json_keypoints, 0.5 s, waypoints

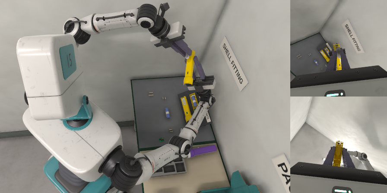R 583 -156 406, -9 57 82, -25 78 -57, 29. L 562 -131 453, 51 -49 -71, 20 -73 65, 15. Base. Camera -36 -343 1043, 44 30 -85, 63 -78 5
{"right": {"points": [593.8, -224.4, 308.5, 589.5, -174.9, 420.5, 577.2, -136.4, 392.1]}, "left": {"points": [500.4, -72.8, 538.1, 565.0, -144.0, 464.2, 558.0, -118.4, 441.6]}, "base": [0.0, 0.0, 0.000]}

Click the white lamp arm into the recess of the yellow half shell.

{"right": {"points": [592.9, -224.5, 308.6, 587.6, -172.3, 418.5, 577.2, -140.3, 395.1]}, "left": {"points": [503.8, -75.2, 532.5, 567.1, -141.1, 454.0, 563.0, -126.5, 441.0]}, "base": [-0.3, 0.0, 0.000]}
